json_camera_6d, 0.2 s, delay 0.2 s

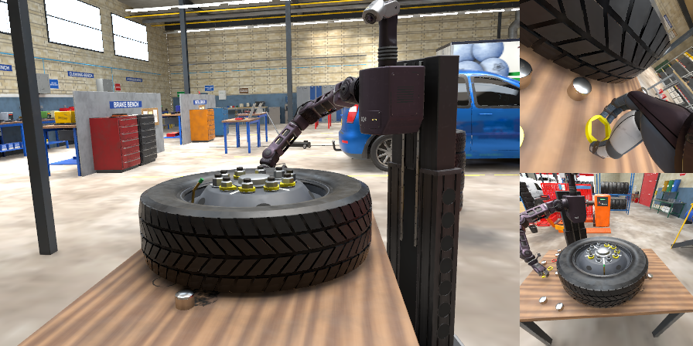R 3 114 1814, 3 98 18, -63 16 -76, 37, tips 13 12 104, 20 62 105, 6 62 105, -8 34 51, -18 33 45. Base. Camera 463, -3 -98 -17
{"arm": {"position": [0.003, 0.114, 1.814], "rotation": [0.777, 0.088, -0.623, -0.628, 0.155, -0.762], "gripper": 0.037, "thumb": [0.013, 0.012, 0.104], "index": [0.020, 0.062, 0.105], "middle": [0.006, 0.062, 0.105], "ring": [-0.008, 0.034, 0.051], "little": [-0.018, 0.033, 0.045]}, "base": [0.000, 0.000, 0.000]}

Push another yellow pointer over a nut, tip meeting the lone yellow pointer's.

{"arm": {"position": [-0.004, 0.036, 1.781], "rotation": [0.872, 0.052, -0.487, -0.488, 0.167, -0.857], "gripper": 0.023, "thumb": [0.013, 0.020, 0.104], "index": [0.020, 0.058, 0.104], "middle": [0.006, 0.058, 0.104], "ring": [-0.008, 0.034, 0.049], "little": [-0.018, 0.034, 0.044]}, "base": [0.000, 0.000, 0.000]}
